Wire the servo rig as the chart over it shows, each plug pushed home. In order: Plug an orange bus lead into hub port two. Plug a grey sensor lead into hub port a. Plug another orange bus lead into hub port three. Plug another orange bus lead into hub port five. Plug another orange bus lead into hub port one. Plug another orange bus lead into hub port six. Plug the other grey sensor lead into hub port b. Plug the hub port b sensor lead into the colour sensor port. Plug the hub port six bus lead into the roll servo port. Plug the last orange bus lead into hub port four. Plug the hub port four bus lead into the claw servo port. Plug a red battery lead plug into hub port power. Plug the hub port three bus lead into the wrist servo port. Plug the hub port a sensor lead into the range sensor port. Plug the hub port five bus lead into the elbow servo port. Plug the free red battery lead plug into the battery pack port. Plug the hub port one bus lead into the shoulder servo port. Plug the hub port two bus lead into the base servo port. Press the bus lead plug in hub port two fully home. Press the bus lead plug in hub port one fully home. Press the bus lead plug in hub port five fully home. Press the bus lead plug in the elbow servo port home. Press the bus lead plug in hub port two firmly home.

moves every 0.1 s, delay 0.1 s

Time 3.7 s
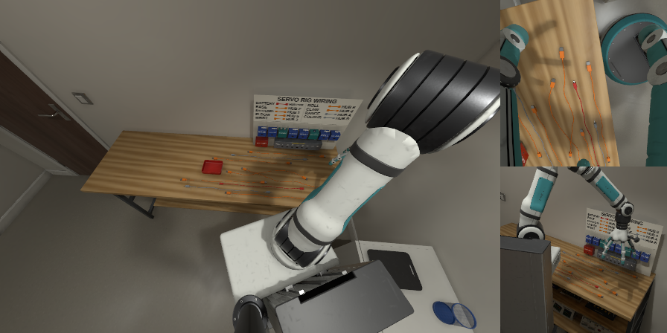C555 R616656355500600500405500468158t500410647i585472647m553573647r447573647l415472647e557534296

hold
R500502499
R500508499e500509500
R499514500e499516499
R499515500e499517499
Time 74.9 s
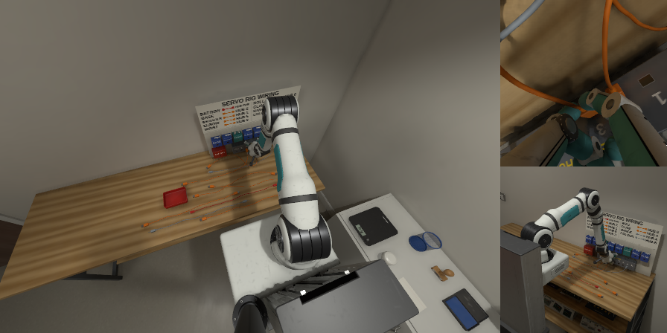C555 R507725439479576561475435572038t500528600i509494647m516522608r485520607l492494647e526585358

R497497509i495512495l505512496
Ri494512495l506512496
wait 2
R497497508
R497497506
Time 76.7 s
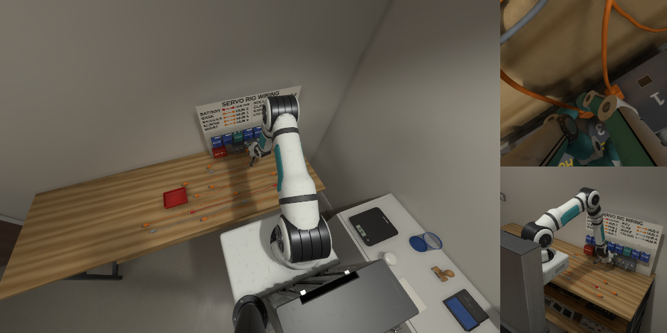C556 R507725437479575562476434571038t500528600i507493648m516522608r485520607l489493648e526585357

Ri507501501l496501500
Ri508503501l498503500
Ri508503501l499504499
Ri505502500
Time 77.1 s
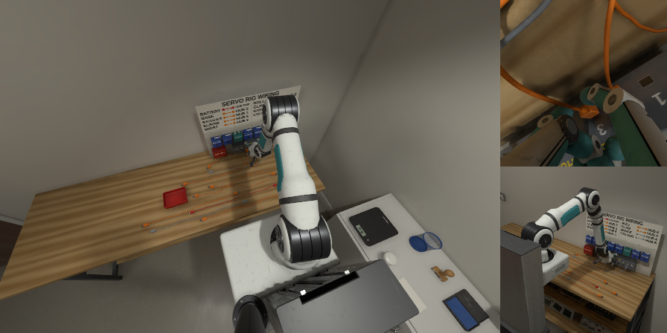C556 R508725437479575562476434571038t500528600i513490649m516522608r485520607l484491647e526585357

Ri502502499
Ri500502498
hold
Ri500501499l499500500
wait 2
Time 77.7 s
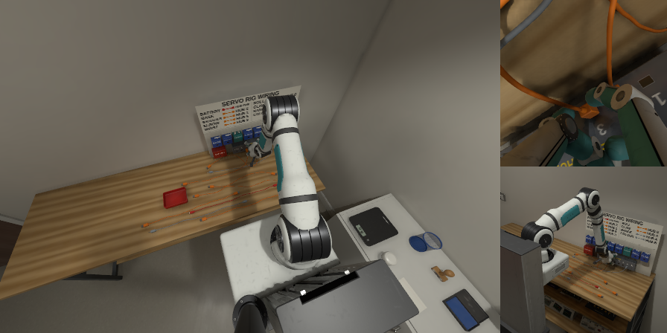C556 R507725437479575562476434571038t500528600i517494647m516522608r485520607l483494647e526585357

R502495496
R503491492
R507484487500502500500
R511480482500504500500
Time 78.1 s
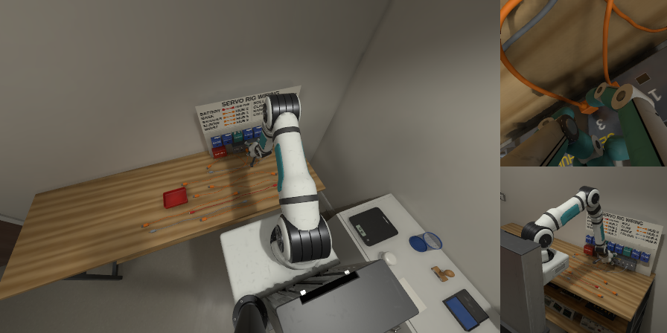C556 R508723435479575562476434571038t500528600i517494647m516522608r485520607l483494647e527583356

R517479476500509500500
R523482473500515500500
R529488472500522500500
R534495473500528500500
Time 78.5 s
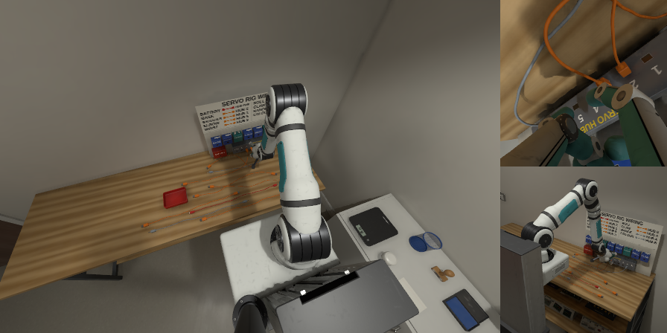C556 R517715425489575565488434574038t500528600i517494647m516522608r485520607l482494647e528573351

R538500473500531500500
R539502473500532499500
R539502473500533499500
R538502473500533499500
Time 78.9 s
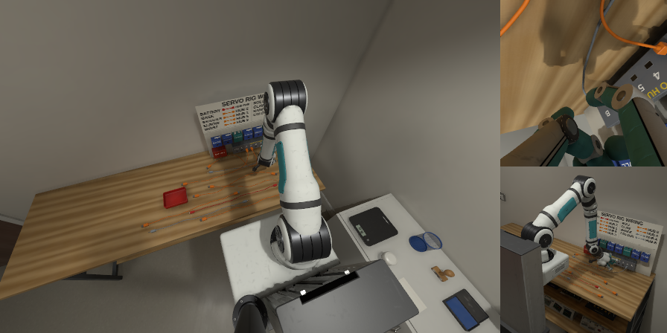C556 R533715414518575563522434572038t500528600i517494647m516522608r485520607l482494647e526569349

R538501474500533500500
R539502474500533500500
R540502474500533499500
R539502475499532499500
